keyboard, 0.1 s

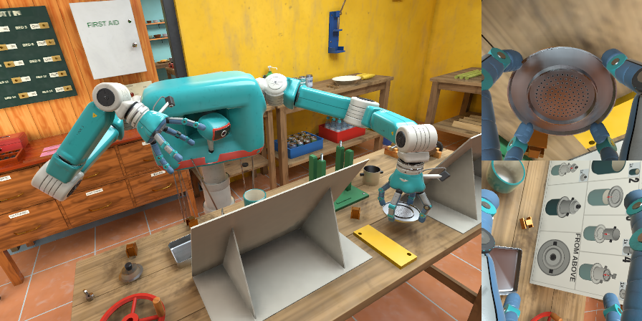R -170 260 641, 73 68 -11, -2 -14 -99, 126, tips 0 -73 123, 72 0 123, 0 72 123, -72 0 123. L 397 501 630, -2 100 0, 61 1 -79, 89, tips 0 53 124, 51 0 123, 0 -50 123, -50 0 123. Base. Camera 1358, -5 43 90, 99 11 0

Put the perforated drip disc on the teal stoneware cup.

L> a2 r12 s5 x15
